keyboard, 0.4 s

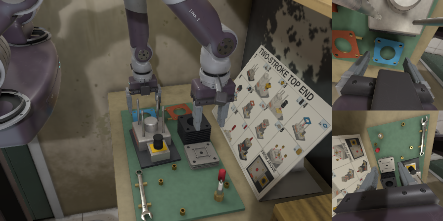R 112 458 590, 0 100 1, -98 0 -21, 55. L -80 611 880, 0 100 -1, -97 0 -24, 94. Base. Camera 677, 0 58 81, 100 0 0

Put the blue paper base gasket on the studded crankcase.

R> d5 s3 L> f16 w1 e1
